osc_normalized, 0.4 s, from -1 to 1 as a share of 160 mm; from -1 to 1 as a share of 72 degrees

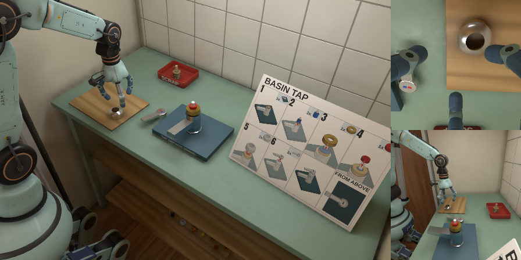R 382 16 106, 1 -2 -100, 49 87 -1, 70, tips 0 -43 147, 37 21 147, -37 21 147. Base. Camera -186 -751 823, 58 43 -69, 60 -80 0

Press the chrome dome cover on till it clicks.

[-0.056, 0.152, -0.209, 0.003, -0.002, 0.000, 0.01, 0.000, 0.000, 0.000, 0.000, 0.000, 0.000, 0.000, 0.000, 0.000, 0.000, 0.000, 0.000]
